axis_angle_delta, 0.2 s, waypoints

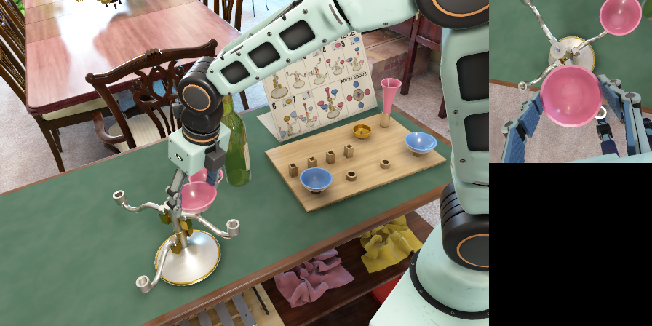R 490 187 270, 28 8 -96, 4 -100 -7, 87. Base. Camera -11 477 819, 57 -50 -65, -72 -69 -10

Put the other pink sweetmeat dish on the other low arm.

position: 1.0 5.6 1.0; rotation: -0.17 -0.11 0.98 11.9; gripper: 8.3
